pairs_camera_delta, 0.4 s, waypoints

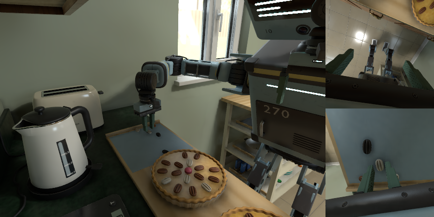R -62 82 801, 2 92 38, -75 26 -60, 25. L 354 -9 446, 1 93 37, -63 -28 72, 110. Base. Camera 413, -1 -93 -37

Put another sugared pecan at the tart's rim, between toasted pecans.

R: position x=+0 y=+13 z=+5 rotation rx=+0.0 ry=-0.5 rz=-0.2 | L: position x=+0 y=+0 z=+0 | base forward=+0 left=+0 turn_left=+0.0
